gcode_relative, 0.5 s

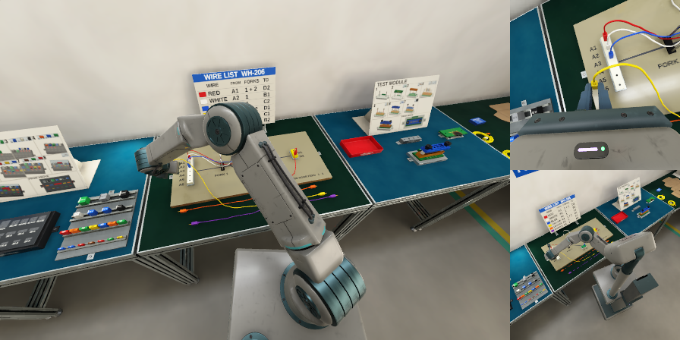R 484 528 985, 51 16 -85, 4 -99 -16, 11. Base. Camera -1 152 1605, 62 2 -78, 3 -100 0

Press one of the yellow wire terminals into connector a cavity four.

G91 G1 X47.4 Y-25.9 Z-30.4 A-7.7 B-9.8 C9.6 S5.0
